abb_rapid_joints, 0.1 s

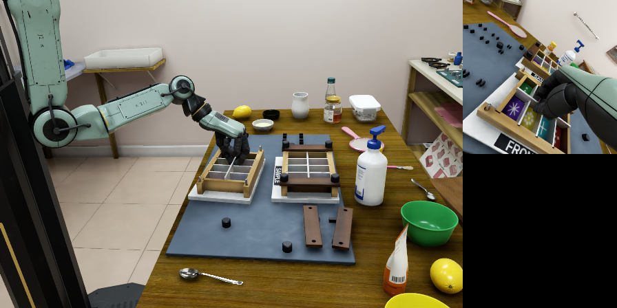R joints -21 -14 113 -29 -70 46, 476 61 68, 6 -4 -100, 92 -38 7, 0, tips 19 47 148, 30 65 149, 9 65 150, -13 52 67. Torso joints 714. Base. Camera 306 -961 577, 14 89 -43, 98 -19 -7
MoveAbsJ [-20.7,-14.1,112.9,-29.2,-69.8,46.0], vmax, fine, tool0;
g_MoveTo 0.0;
Set_thumb [19.5,46.9,148.4];
Set_index [30.3,65.5,149.4];
Set_middle [8.6,64.8,149.8];
Set_ring [-13.3,51.7,67.0];
Set_torso [713.9];
Set_base [0.0,0.0,0.0];

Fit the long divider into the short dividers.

MoveAbsJ [-20.7,-14.1,112.2,-29.4,-69.2,46.4], vmax, fine, tool0;
Set_thumb [20.5,59.2,144.4];
Set_index [29.0,58.7,146.8];
Set_middle [7.4,59.6,147.5];
Set_ring [-13.3,51.3,67.4];
Set_base [0.1,0.0,0.0];
